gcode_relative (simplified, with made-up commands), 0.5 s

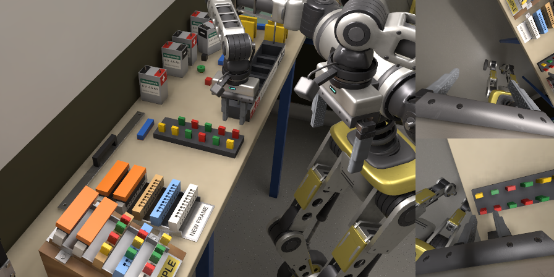R 296 -171 950, 1 1 -100, 77 -64 0, 36. L 298 272 1222, 0 0 -100, 0 -100 0, 110. Base. Camera 688 782 1735, -24 -73 -64, -95 32 0

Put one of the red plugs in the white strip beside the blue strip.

T1 G91 G1 X-6.0 Y-1.7 Z-19.1 A-0.6 B0.3 C-0.1 S35.9
